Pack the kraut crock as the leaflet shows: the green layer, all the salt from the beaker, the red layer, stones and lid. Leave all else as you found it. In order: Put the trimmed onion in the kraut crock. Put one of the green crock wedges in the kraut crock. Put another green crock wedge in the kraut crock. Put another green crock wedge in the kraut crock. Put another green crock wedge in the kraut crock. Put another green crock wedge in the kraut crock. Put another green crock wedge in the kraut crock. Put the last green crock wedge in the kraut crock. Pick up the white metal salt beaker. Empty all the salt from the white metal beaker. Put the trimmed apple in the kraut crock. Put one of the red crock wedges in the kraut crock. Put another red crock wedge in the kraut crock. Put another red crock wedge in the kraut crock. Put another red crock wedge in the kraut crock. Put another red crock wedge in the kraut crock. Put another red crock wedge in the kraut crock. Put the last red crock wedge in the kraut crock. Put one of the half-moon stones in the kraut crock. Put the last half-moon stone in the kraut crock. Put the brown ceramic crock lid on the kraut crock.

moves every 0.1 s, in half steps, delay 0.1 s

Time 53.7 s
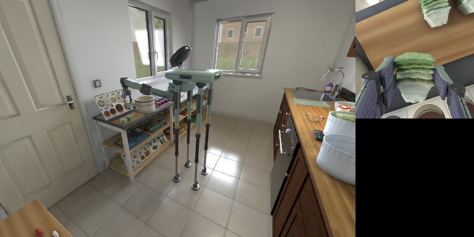C524 R366629648504600492417499444052e427579590

R568440593501548498500
R572458594501546498500
R574476600501546498500
R574492600501546498500
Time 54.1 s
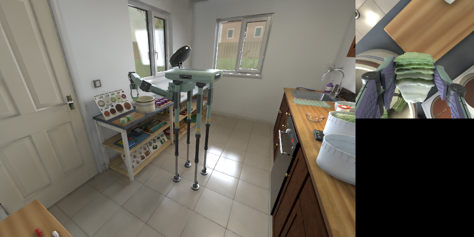C524 R381620668502600491403499476052e425574597

R572500594501542498500
R556502573501534498500
R538502550501522498500
R518502525503512499500
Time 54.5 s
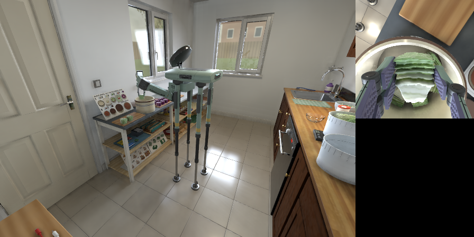C524 R394620684500600490400500501052e420573605

R505500509502504501500
hold
hold
R499522497
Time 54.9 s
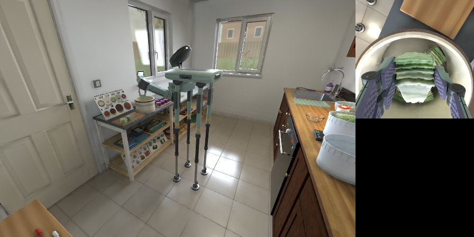C524 R394620685499600491400500503052e420573605

R498548495
R497578490
R498598488
R501612487
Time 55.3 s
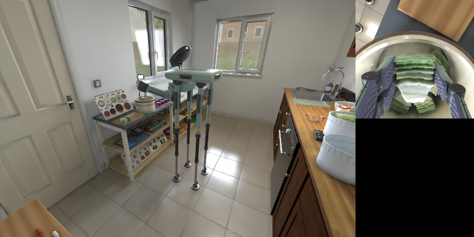C524 R394636684499600491400500503052e418580602

R500608489
R500588496
R501566498
R502550501
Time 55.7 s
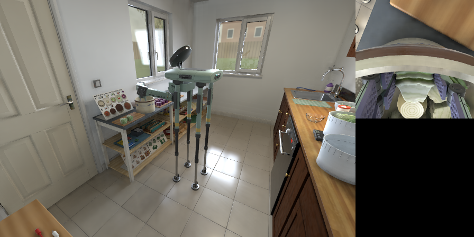C524 R394656682500600491400500503052e415589600

R500536500
R500522500
hold
hold
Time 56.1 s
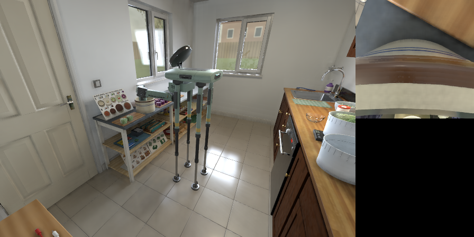C524 R394660682499600491400500503052e415591600

R500502500501498498510
R500502500501498498507
R500500500500500500500
hold
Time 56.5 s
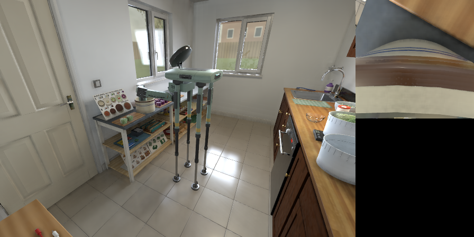C524 R394661682500600491400500503059e414591600

R500486500
R500464500
R499436502
R500408506
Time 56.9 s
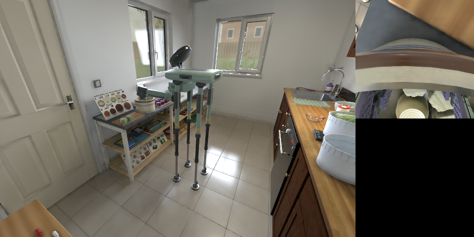C524 R394653682500600491400500503059e416588600

R500384511
R499376508
R487398479500488500500
R467438432500470500500
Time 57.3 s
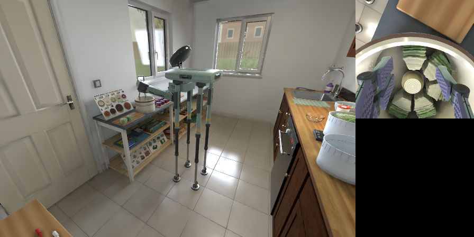C524 R393629682500600491400500500059e420577602

R455478395498454499500
R450502380498446499500
R450516380500446500500
R450530384500448500500
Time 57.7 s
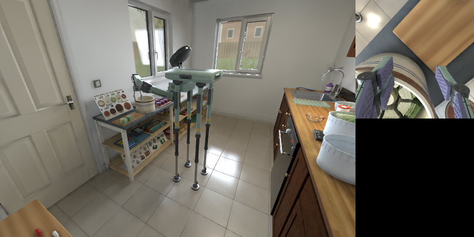C524 R383627659503600492407500464059e429577588

R450542384498446499500
R451548387498448499500
R453550388499450502500
R455550393499452502500
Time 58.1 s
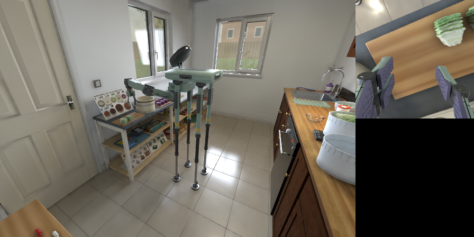C524 R372637634507600494428501431059e436583579

R462544409497456501500
R472532432498468499500
R483518463499482502500
R492508484
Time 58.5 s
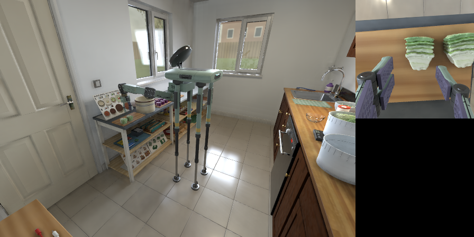C524 R366644619508600496447501415059e438586575

hold
hold
hold
R511518494500502500509
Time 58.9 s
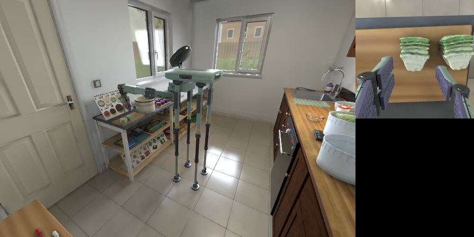C524 R366645618507600495447500415059e439586575

R521538487
R522552488500502500500
R517556490500502500500
R509554495
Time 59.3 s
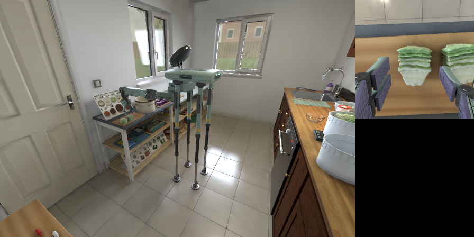C524 R370654616507600495446500416068e442591571

R503544499
R500526500
hold
hold
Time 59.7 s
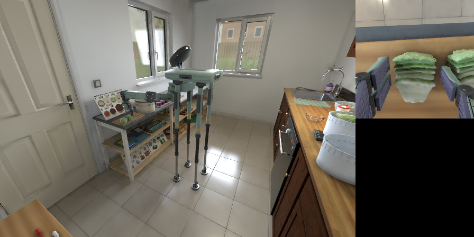C524 R370661616507600495446500416068e442593570

hold
R500500500500500500472
hold
hold
hold
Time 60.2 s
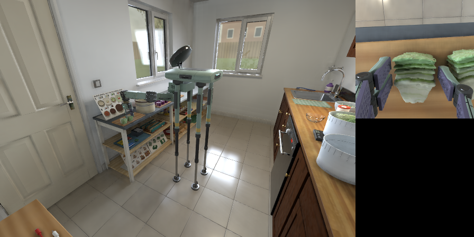C524 R370661616507600495446500416057e442593570

hold
hold
hold
hold
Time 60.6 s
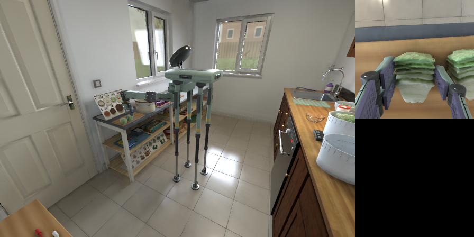C524 R370661616507600495446500416053e442593570

R500488500
R500466500
R505436509
R512410524500502500500
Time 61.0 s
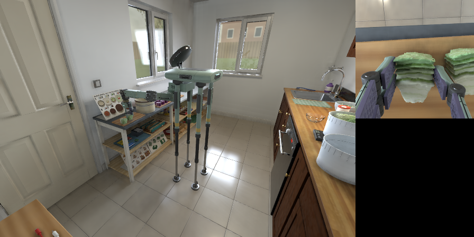C524 R370654616507600495446500416052e442590571

R523406549500504500500
R536420575501504498500
R546434593499506497500e485476522
R548436598498506499500e477486523
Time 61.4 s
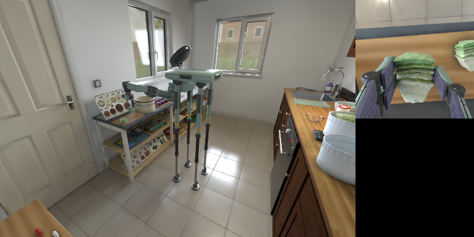C524 R378636631507600495443500418052e441581575

R549438596500506500500e472488527
R549438596501506498500e463496532
R550444600501506498500e460490540
R550458605501506498500e463476548
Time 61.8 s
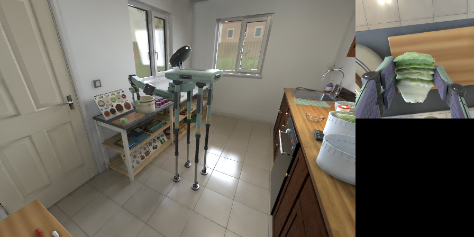C524 R388623652507600494439499420052e435579582

R553474608501506498500
R555488613503506499500
R555498609503506499500e453494561
R554502606503506499500e445510566
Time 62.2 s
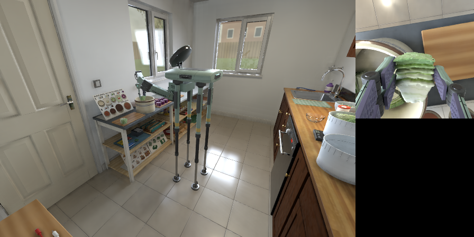C524 R400619675507600494436500423052e426574595

R545504590500506500500e454504563
R534504566
R519500538
R507500516503500499500
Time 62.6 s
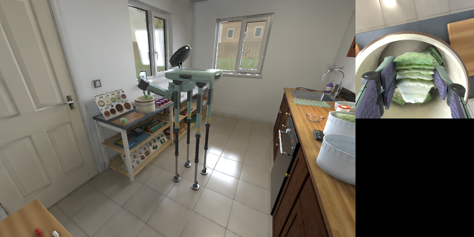C524 R408620690507600493434499425052e419573606

hold
hold
hold
R503520499
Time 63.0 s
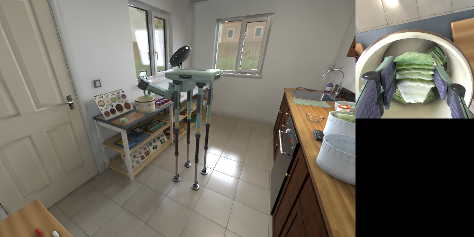C524 R408620690507600494434500425052e419574606

R504546495
R505578493
R508600490
R510612491
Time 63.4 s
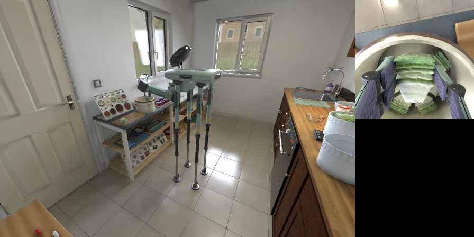C524 R409636689507600494434500425052e417580603

R507604494
R503588497
R501566498
R500548500
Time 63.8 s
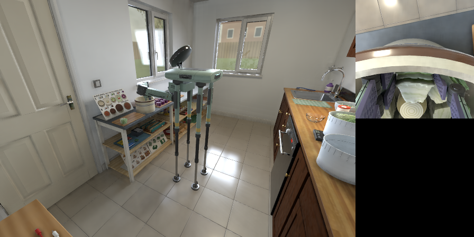C524 R410655688507600494434500425052e415588602

R500538500
R500520500
hold
hold
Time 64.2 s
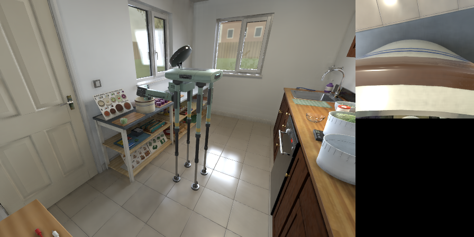C524 R410660688507600494434500425052e414590602

R500500500500500500510
R500500500500500500507
hold
hold
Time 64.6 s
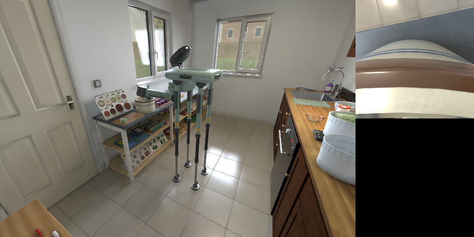C524 R410661688507600494434500425059e414590602

R500488500
R500468500
R499440502
R496414505
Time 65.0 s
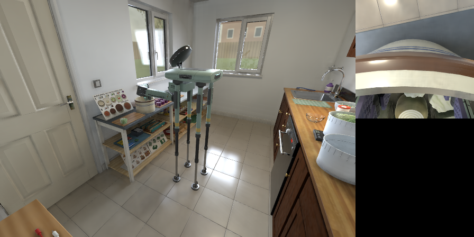C524 R410654688507600494434500425059e415587602

R492396508
R491388507
R481398488
R463424452500496500500
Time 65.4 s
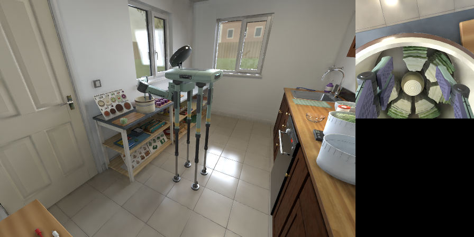C524 R407631688507600494434500425059e419577603

R448460420500492500500
R439484401498490499500e532522438
R437502396498492499500e531528439
R436508394498492499500e534526443
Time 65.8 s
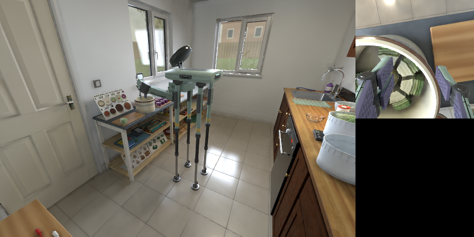C524 R395626669507600495438501421059e426580590

R438512392500490500500
R438520394499490502500
R438526394497490501500
R440530398497490501500
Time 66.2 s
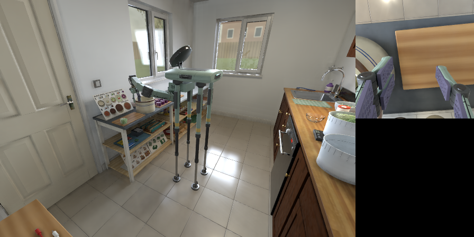C524 R382629647508600496444501417059e433586580

R440534398497490501500e522518472
R440534400497492501500e522496483
R439534397500492500500e519498486
R438534394499490502500
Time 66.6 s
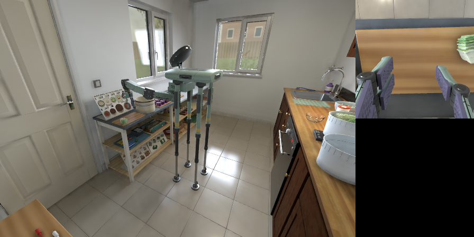C524 R369636625509600496450501413059e437588576

R439534397499490502500
R440532404499492502500
R451528419497494501500
R464522440497494501500
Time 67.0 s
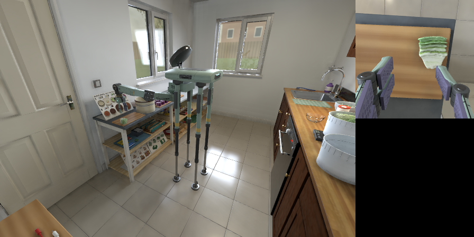C524 R357643604509600497456501410059e435593575

R478514463
R491506485
hold
hold
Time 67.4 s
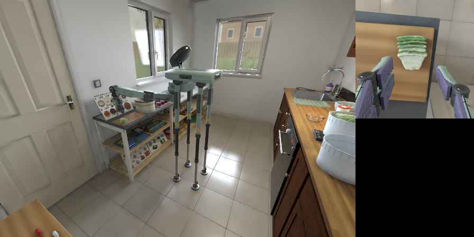C524 R354644599509600497457501410059e435594575

hold
R512518496499498502509
R526538494
R529552492500498500500
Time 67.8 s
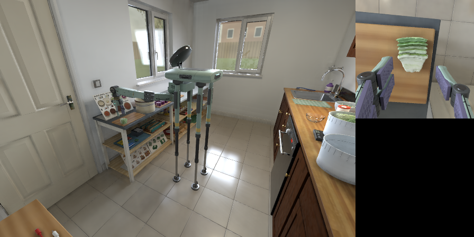C524 R357648599508600496458500409063e437595573

R521556496
R512554498
R505544498
R500526500
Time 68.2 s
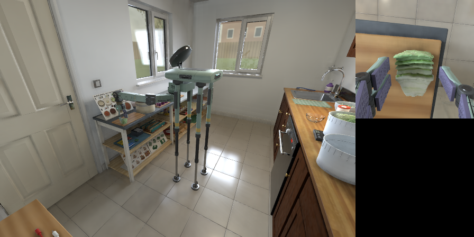C524 R360659598508600496458500409068e440600570

hold
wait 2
R500500500500500500472
hold
hold
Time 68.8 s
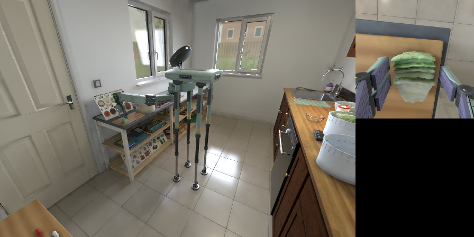C524 R360661598508600496458500409066e440601570

hold
hold
hold
hold
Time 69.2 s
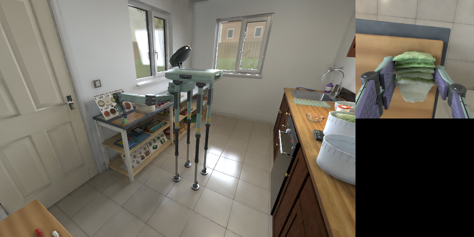C524 R360661598508600496458500409053e440601570

hold
R500486500
R500462500
R506434511500498500500
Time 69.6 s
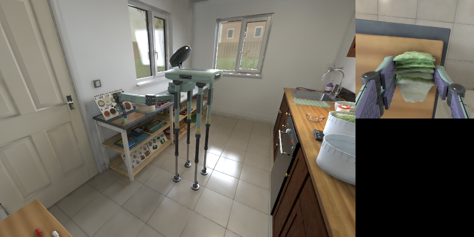C524 R360659598508600496458500409052e440599570

R517412533500494500500
R531412562500490500500
R543430589500486500500
R551446603501484498500
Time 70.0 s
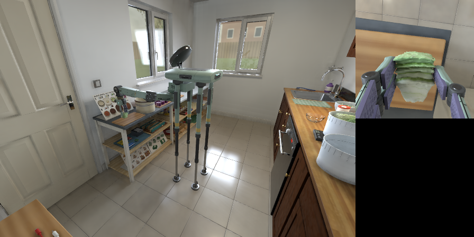C524 R364642607508600496463500407052e441590572

R553450608501482498500
R554452606501482498500
R553452608503482499500
R553450608503482499500e482474527
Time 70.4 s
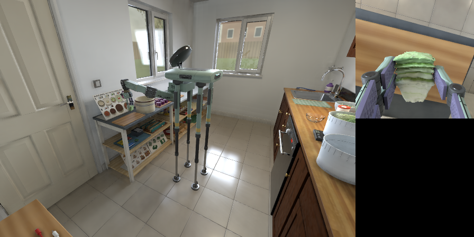C524 R376631630508600497475499403052e440581576

R555450609501482498500e468492530
R554456611501482498500e466488536
R555466613501482498500e457494541
R557478614500482500500e455494546
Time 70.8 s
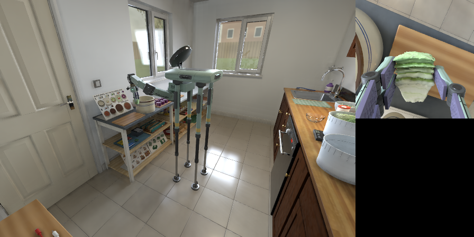C524 R388621653509600499489500401052e433578584

R556492616502484501500
R557498619503482499500e460480561
R558500617503482499500e450496568
R558502617500482500500e445504575
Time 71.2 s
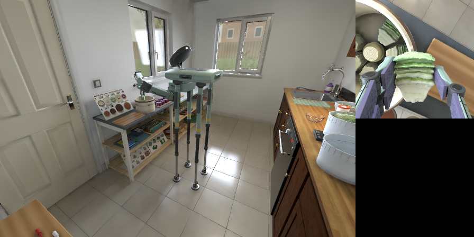C524 R400620678509600500502500400052e424575597

R554504611500484500500e447508582
R548502598503486499500e460502576
R534500570503490499500e473502554
R521500543503492499500e481508535
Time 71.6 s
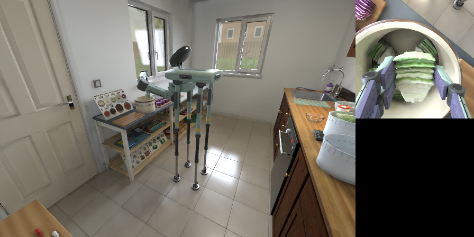C524 R411620700509600500513499401052e415576613

Re490508513
R501500503
R498498499
hold
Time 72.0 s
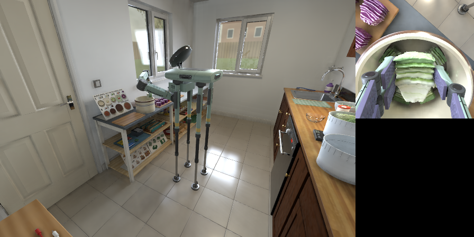C524 R413620704509600501515500401052e414577614

R500510500
R504532500
R506562500
R510590502
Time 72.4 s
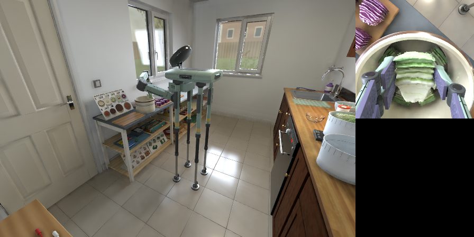C524 R413625704509600501515500401052e413579614

R511604500
R511612500
R506598500e484548496
R503578499
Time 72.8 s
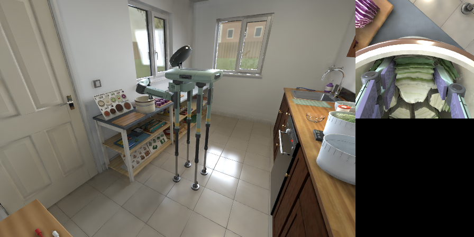C524 R415648704509600501515500401052e409589613

R501554498
R500542500
R500528500
R500512500
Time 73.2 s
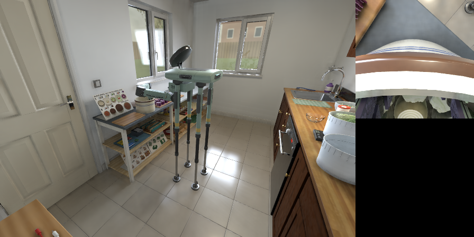C524 R415660704509600501515500401052e408593613

hold
hold
R500500500500500500510
R500500500500500500507
